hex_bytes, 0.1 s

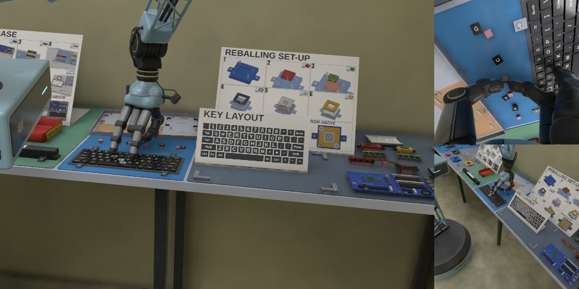R -178 482 1275, -3 100 -6, -42 -6 -90, 8, tips 0 -18 158, 30 100 174, 0 14 160, -30 105 171. Camera 501, 2 35 94, 100 -6 0

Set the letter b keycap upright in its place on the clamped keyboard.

80E7F88067E0809801FFF800800800800800800800800800800800800
